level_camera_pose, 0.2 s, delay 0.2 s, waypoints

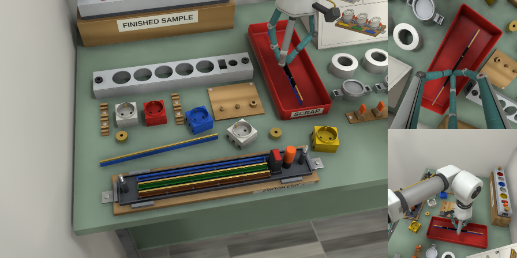R 195 608 644, 0 100 0, -98 0 -17, 0, tips 0 -7 199, 4 4 199, -4 4 199. Camera 645, -2 80 59, 100 2 0
R549652411500600500402500483000t500500500i500500500m500500500

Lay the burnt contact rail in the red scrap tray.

R549655411500600500402500483009t500514495i485489492m516489493
